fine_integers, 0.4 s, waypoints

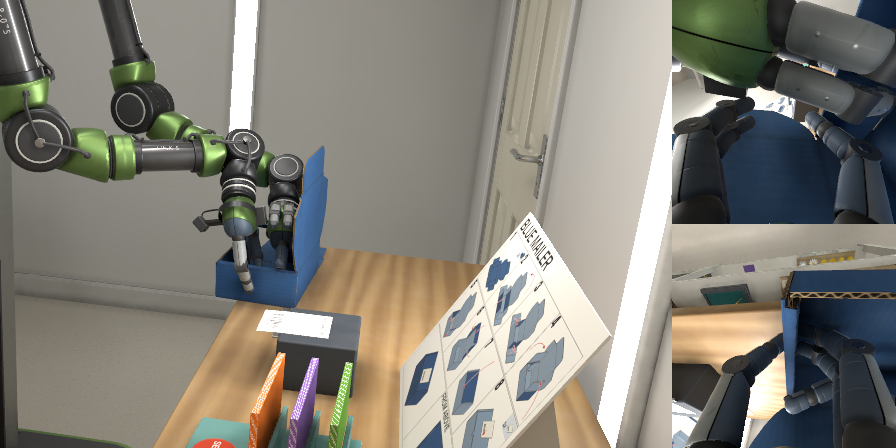R 489 -104 37, 22 -14 -97, 2 99 -14, 5, tips 0 -1 146, 12 22 146, -12 20 146. L 537 -89 109, 12 -99 0, 5 0 -100, 55, tips 0 33 145, 12 -40 146, -12 -40 147. Base. Camera 722 -1307 503, -7 96 -27, 99 10 9
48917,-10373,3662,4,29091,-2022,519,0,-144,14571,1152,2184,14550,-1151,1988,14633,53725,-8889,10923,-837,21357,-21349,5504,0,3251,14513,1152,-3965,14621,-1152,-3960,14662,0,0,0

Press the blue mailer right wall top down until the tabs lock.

48925,-10362,3626,-28,29134,-2013,0,0,551,14272,1152,1684,14349,-1152,1490,14433,53354,-8814,9063,-890,21530,-21228,9639,0,7367,14098,1151,-3996,14624,-1152,-3992,14665,-1,1,-1
